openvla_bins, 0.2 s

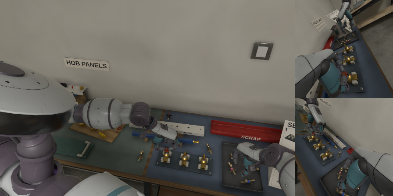R 397 294 1028, -5 75 66, -19 -66 73, 28, tips 21 24 153, 22 91 155, 9 54 93. L 95 252 1159, 4 80 60, -100 8 -5, 6, tips 25 -38 134, 27 -74 136, 9 -55 79. Base. Camera 954, -3 -81 -59

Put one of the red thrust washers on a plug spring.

128 128 128 128 128 128 59 128 128 128 128 128 128 128 128 128 128 131 130 128 128 128 0 128 129 129 128 127 129 128 128 128 128 128 128
